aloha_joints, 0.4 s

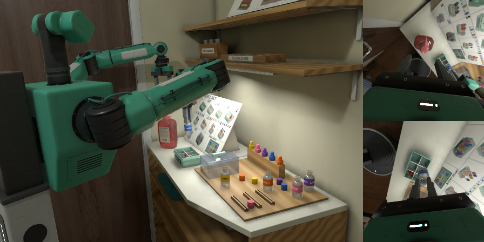R joints 103 8 -102 73 -74 85 143, 647 33 999, -1 -1 -100, 98 17 -1, 18. L joints 114 34 -103 72 109 -96 -124, 699 254 1128, 1 -1 -100, 33 -94 1, 64. Torso joints 594. Base. Camera -315 -936 1347, 67 70 -25, 71 -70 -6
[1.992, 0.590, -1.804, 1.249, 1.896, -1.677, -2.165, 0.58, 1.804, 0.139, -1.783, 1.279, -1.297, 1.482, 2.499, 0.16, 0.594, 0.000, 0.000, 0.000]

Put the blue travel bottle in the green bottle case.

[1.993, 0.591, -1.804, 1.250, 1.896, -1.677, -2.165, 0.58, 1.732, 0.098, -1.817, 1.242, -1.347, 1.413, 2.504, 0.11, 0.594, 0.000, 0.000, 0.000]
